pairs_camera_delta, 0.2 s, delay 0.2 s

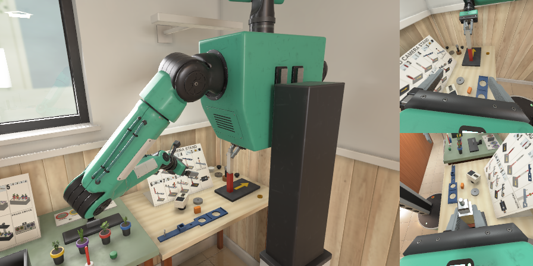R 183 133 1426, -58 77 -26, -61 -20 77, 28. L -58 165 1155, 54 25 81, 67 46 -58, 110. Base. Camera 766, -3 -96 -26

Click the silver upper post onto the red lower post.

R: position x=+0 y=+10 z=+3 rotation rx=-0.1 ry=+0.0 rz=-0.1 grip=-28 | L: position x=+0 y=+0 z=+0 rotation rx=+0.1 ry=+0.0 rz=+0.0
